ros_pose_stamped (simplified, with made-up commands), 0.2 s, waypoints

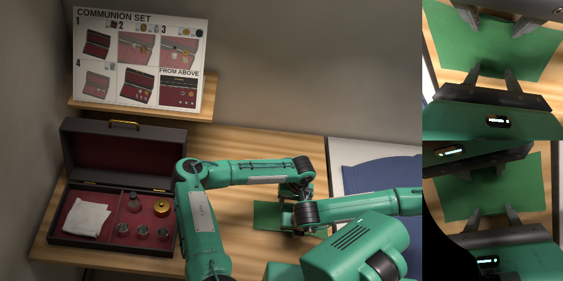R 507 20 22, 34 1 -94, 1 -100 -1, 56. L 593 28 20, 0 -1 -100, 1 100 -1, 56. Base. Camera -328 281 1355, 66 3 -75, 11 -99 6
right_pose: {position: {x: 0.5075, y: 0.0200, z: 0.0222}, orientation: {x: -0.985, y: -0.005, z: -0.174, w: 0.005}}
right_gripper: {position: 0.0564}
left_pose: {position: {x: 0.5928, y: 0.0277, z: 0.0195}, orientation: {x: -0.003, y: -1.000, z: 0.005, w: 0.001}}
left_gripper: {position: 0.0564}
base: {forward: 0.0000, left: 0.0000, turn_left: 0.000}

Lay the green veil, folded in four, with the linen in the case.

right_pose: {position: {x: 0.5068, y: 0.0198, z: 0.0145}, orientation: {x: -0.985, y: -0.005, z: -0.174, w: 0.005}}
left_pose: {position: {x: 0.5927, y: 0.0284, z: 0.0127}, orientation: {x: -0.003, y: -1.000, z: 0.006, w: 0.001}}
base: {forward: 0.0000, left: 0.0001, turn_left: 0.000}
